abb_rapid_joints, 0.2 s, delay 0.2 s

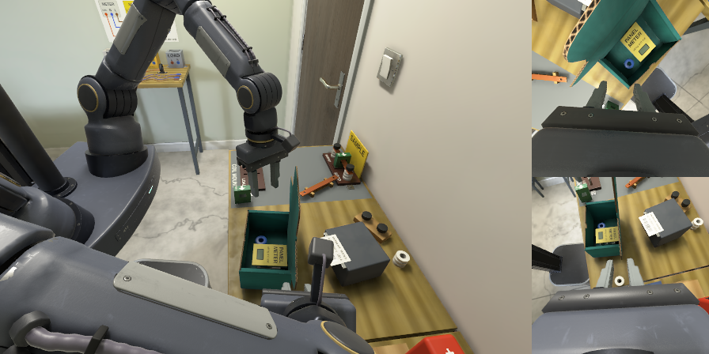R joints 23 48 10 66 14 73 -111, 573 -242 180, 0 67 -74, 100 0 -1, 24. L joints -17 45 9 88 -26 52 -11, 505 12 176, 7 -12 -99, -78 -63 2, 48. Torso joints 576. Base. Camera 527 -431 579, -3 77 -64, 100 6 1
T_ROB_R: MoveAbsJ [22.9,48.2,9.8,65.7,14.3,73.4,-110.8], vmax, fine, tool0;
T_ROB_R: g_MoveTo 24.3;
T_ROB_L: MoveAbsJ [-17.2,44.6,9.1,88.5,-26.0,52.0,-10.6], vmax, fine, tool0;
T_ROB_L: g_MoveTo 48.3;
Set_torso [576.2];
Set_base [0.0,0.0,0.0];

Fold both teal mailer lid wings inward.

T_ROB_L: MoveAbsJ [-7.5,44.3,15.2,80.8,-26.1,59.9,-36.4], vmax, fine, tool0;
T_ROB_L: g_MoveTo 42.3;
